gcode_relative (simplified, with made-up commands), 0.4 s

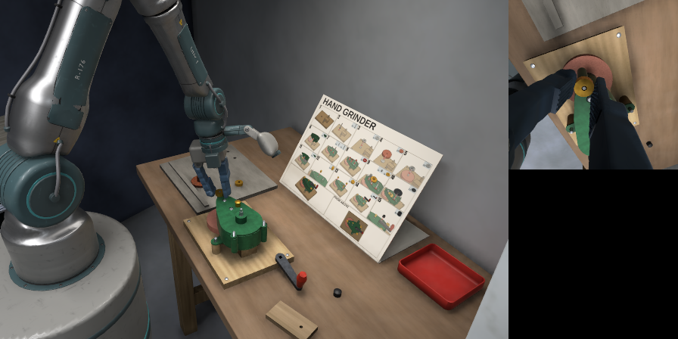R 458 -46 111, 8 -12 -99, 53 -83 15, 23. Base. Camera -213 -674 759, 66 52 -54, 62 -78 1

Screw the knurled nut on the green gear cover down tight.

G91 G1 X0.9 Y-0.3 Z0.0 A0.1 B-0.1 C-0.2 S38.3
